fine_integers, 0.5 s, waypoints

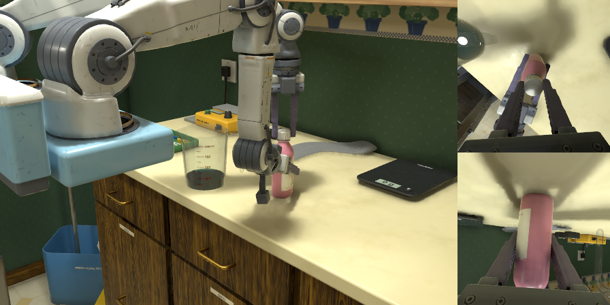R 817 -66 959, 81 38 -45, -43 90 0, 47. L 802 -73 1059, 0 -1 -100, 83 -56 1, 31. Camera -27 -849 1399, 61 72 -33, 76 -65 -1
81674,-6560,95897,-4516,20024,2743,4676,80229,-7296,105891,27702,14664,-28,3074

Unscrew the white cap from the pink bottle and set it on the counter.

81660,-6572,95888,-4354,20099,2765,4073,80179,-7244,105915,15201,27500,-62,2506
